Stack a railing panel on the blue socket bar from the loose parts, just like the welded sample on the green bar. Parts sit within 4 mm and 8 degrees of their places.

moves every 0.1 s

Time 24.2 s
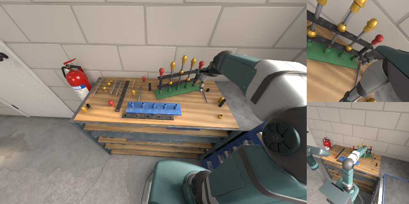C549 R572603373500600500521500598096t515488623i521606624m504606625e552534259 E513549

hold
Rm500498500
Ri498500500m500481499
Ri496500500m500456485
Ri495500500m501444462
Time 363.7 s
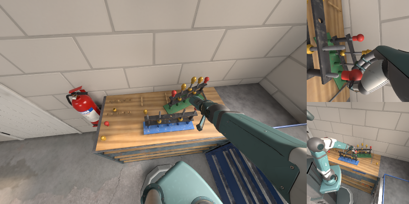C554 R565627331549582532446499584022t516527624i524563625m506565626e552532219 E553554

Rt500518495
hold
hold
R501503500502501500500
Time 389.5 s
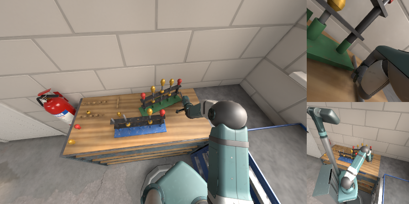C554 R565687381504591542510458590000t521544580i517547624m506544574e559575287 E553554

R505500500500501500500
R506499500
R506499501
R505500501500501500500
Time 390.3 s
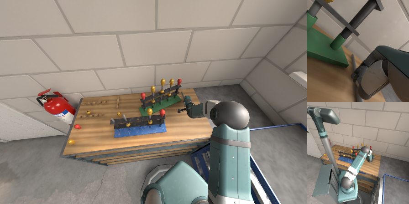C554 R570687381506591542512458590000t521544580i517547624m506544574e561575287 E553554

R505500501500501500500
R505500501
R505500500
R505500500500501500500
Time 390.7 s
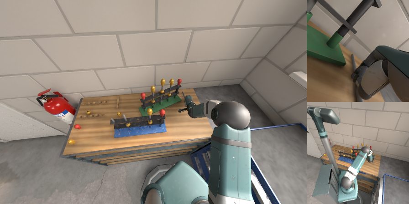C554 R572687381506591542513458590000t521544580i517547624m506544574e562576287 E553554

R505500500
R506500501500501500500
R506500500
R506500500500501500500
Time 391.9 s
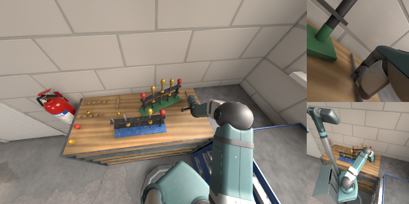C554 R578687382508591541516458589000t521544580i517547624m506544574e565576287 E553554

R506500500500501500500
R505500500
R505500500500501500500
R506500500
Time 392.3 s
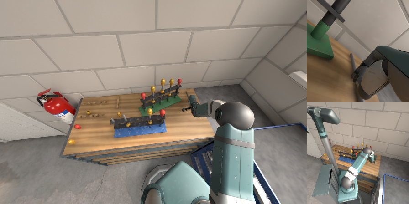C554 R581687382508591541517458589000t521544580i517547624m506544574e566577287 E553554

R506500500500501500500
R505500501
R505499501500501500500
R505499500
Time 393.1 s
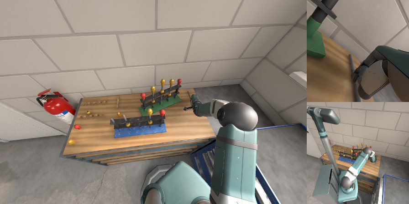C554 R584684383509591541519458589000t521544580i517547624m506544574e567576286 E553554

R497476499
R499479500
R500487500
hold
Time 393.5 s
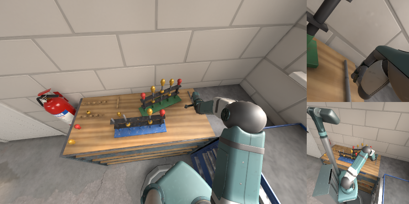C554 R583676383509591541519458589000t521544580i517547624m506544574e566570283 E553554

hold
hold
Rt500500502i500504501
Rt499498517i498518504
Rt497482538i497537504
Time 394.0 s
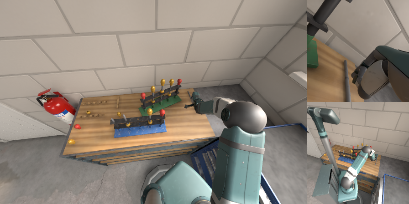C554 R583677383509591541519458589000t521544589i517554626m506544574e566570283 E553554

Rt495454542i498549501
Rt495449527i499545496
Rt497460508
Rt499480498
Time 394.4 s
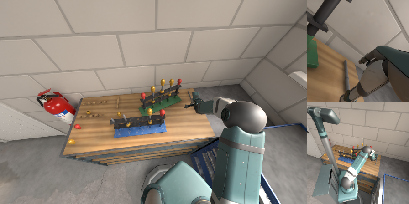C554 R583677383509591541519458589065t515493624i515603625m506544574e566570283 E553554

hold
hold
hold
R500493500t499511501i500488501
R501487500t500511501
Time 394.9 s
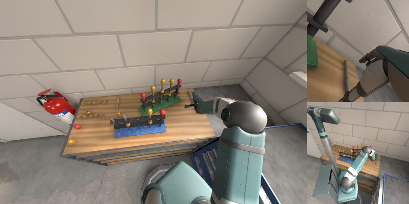C554 R583676383509591541519458589068t515490624i515602625m506544574e566569283 E553554

R501487500499501502500t500513500i500487500
R502491500497502504500t500510496i500488489
R504496501494503506500t500511490i501487484
R505501501491505508500t500513483i501489484
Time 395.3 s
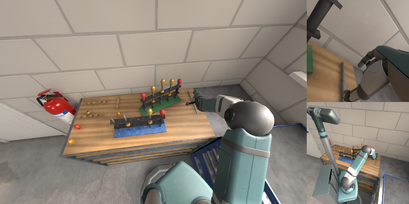C554 R584672383505593537523463590041t515507621i515582617m506544574e566567281 E553554

R506503501490506509500i500497493
R507504502490507510500t500504492i500497497
R507505503490507510500t500503497i500497499
R506506503489507510500t500500501i500500499
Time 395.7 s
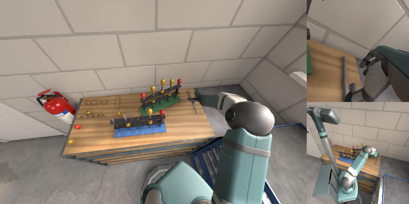C554 R586674383495597523536480591029t516516608i516576608m506544574e567568282 E553554

R505508503490507509500t501505498i501496498m500500498
R504510503491507508500t500501500i500499500m500500499
R503513502493505506500t500503499i501495499m500500499
R503514502495503504500t500500499i500501501m500500501
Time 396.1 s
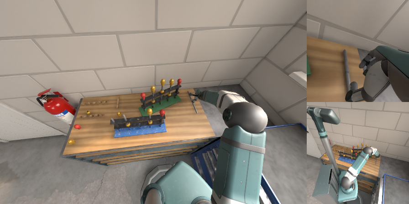C554 R587678384485598511546497589025t516518607i516574607m506544573e569573284 E553554

R502514501
R501513500
R500508500
Rt500500501
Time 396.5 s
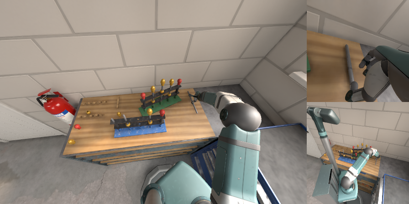C554 R588683384484598509547500588026t516519606i517575608m506544574e569576286 E553554

hold
hold
R501509499
R501517499
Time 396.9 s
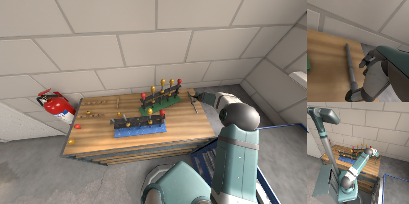C554 R588686384484598509547500588026t516519607i516575608m506544574e570577287 E553554

R501520499
R500516500
R500509500
hold
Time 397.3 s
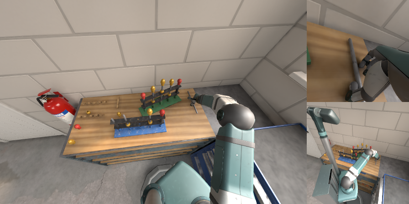C554 R588691384484598509547500588026t516519607i516575608m506544574e570581289 E553554

hold
Rt500505500i500495500
hold
Ri501495500
Ri501495500
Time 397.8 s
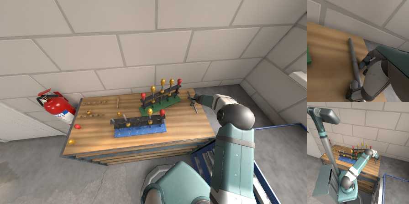C554 R588691384484598509547500588021t516521607i517571608m506544574e570581289 E553554

Ri501495500
Rt500502500i500495500
Rt500501500i500499500
R500502500t500504498i500497498m500500499
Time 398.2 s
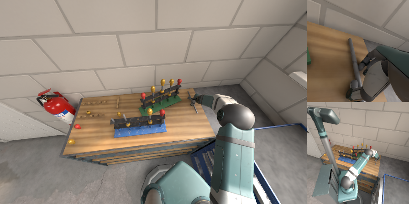C554 R588691384484598509547500588018t517522607i517566608m506544574e570581289 E553554

Rt500508498i501494497m500500497
Rt501510497i502490496
R500501500500500500500t500508498m500500497
Rt500510497i502490496m500500497
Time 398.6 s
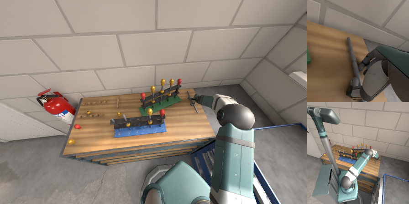C554 R588691384484598509547500588012t518526605i518563607m506544571e570581289 E553554

Rt499509498i501491497m500500497
Rm500500497
Rt499508498i502491497m500500497
Rt499509497i502489495m500500497
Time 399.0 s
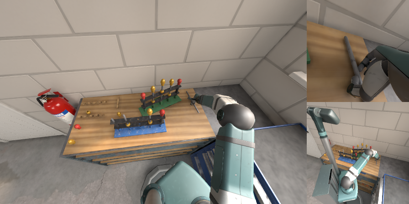C554 R588691384484598509547500588007t519530605i518561607m506544568e570581289 E553554

Rm500500497
hold
Rm500501498
hold
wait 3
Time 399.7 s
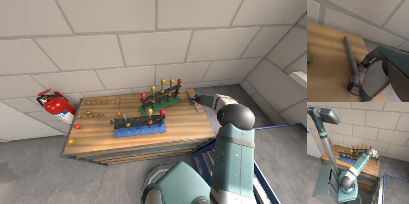C554 R588691384484598509547500588006t520532606i518561607m506545564e570581289 E553554

hold
R499493500500500500500
R500484500t496506497m500500499
R499477500t497508497i502488494
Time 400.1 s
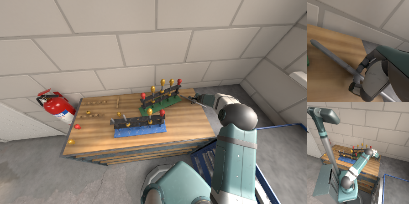C554 R588688384484598509547500588002t516534605i519557606m506545563e570579288 E553554

R499475500t500508497i502491496
R500478500
R500483500t501509496i502490495
R500490500t500510496
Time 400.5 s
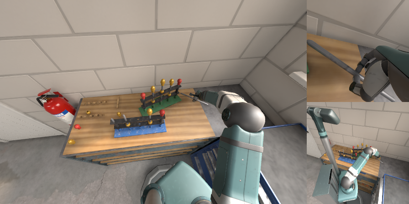C554 R588679384484598509547500588001t517534606i520556608m506545563e569574285 E553554

hold
hold
hold
R505492499502499498500
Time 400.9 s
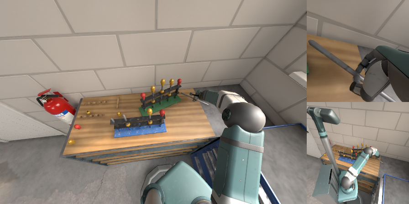C554 R588679384484598509547500588000t517535606i519556608m506545563e569574285 E553554

R511484499504498495500t501508496
R516474499506496492500
R517468498508494490500t501507496i502491494
R513465496509492487500
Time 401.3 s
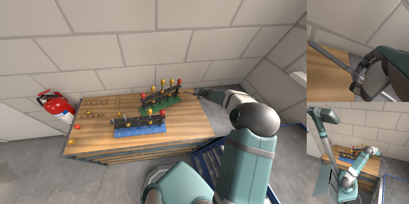C554 R595668384495598518540485591000t517535606i520555608m506545563e570568280 E553554

R508464494509491486500i501492495
R501465492508491486500t500507497
R495467491507490486500
R488470490507489485500
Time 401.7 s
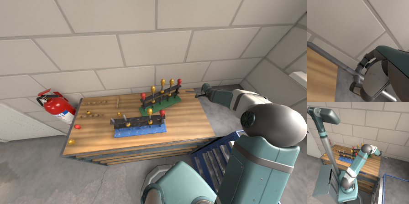C554 R596655381510595529524470592001t517534606i520555608m506545563e568558273 E553554

R483471489506489485500
R478473488506489486500
R474474487505489486500
R469476486505489486500
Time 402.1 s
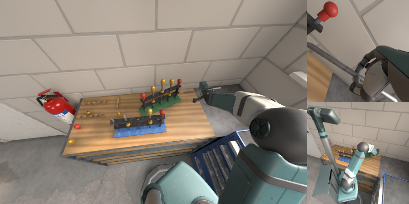C554 R587642376526587542498457590001t517534607i520555608m506545563e563550265 E553554

R466477486505488486500
R462478485505488486500t502507496
R460480484505488487500
R457481484505488487500
